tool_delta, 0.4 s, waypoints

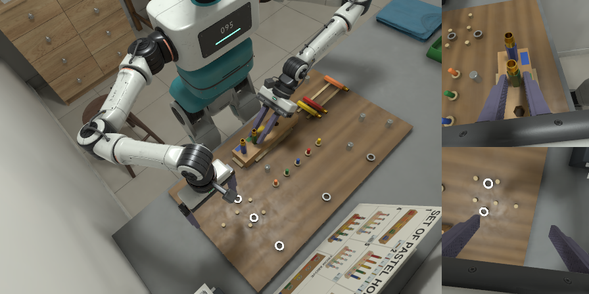R -126 795 302, 0 100 0, -74 0 -67, 128. L 3 885 582, -52 71 -47, -67 0 74, 29. Base. Camera 970, -11 84 53, 99 14 0

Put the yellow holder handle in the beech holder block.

R499501500501500500500 L479495451494492481500 B500500500
